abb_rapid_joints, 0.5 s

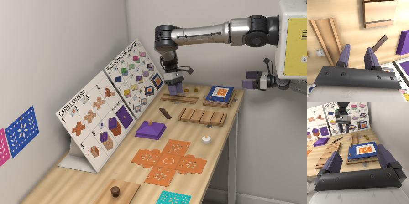R joints 16 2 -67 93 57 -15 139, 323 251 950, 21 98 -6, 98 -21 0, 94. L joints 26 86 -64 87 99 -70 -122, 280 601 899, -30 -19 -94, -86 47 18, 40. Torso joints 447. Base. Camera -1720 342 1937, 86 16 -47, 15 -99 -6
T_ROB_R: MoveAbsJ [16.1,1.8,-66.7,93.2,56.7,-15.0,139.1], vmax, fine, tool0;
T_ROB_R: g_MoveTo 94.0;
T_ROB_L: MoveAbsJ [26.0,86.1,-64.0,87.3,99.4,-69.9,-122.0], vmax, fine, tool0;
T_ROB_L: g_MoveTo 40.2;
Set_torso [446.5];
Set_base [0.0,0.0,0.0];

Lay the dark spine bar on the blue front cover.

T_ROB_R: MoveAbsJ [16.0,1.8,-66.6,93.2,56.6,-15.0,139.1], vmax, fine, tool0;
T_ROB_L: MoveAbsJ [20.5,93.7,-68.4,92.3,97.2,-50.6,-140.7], vmax, fine, tool0;
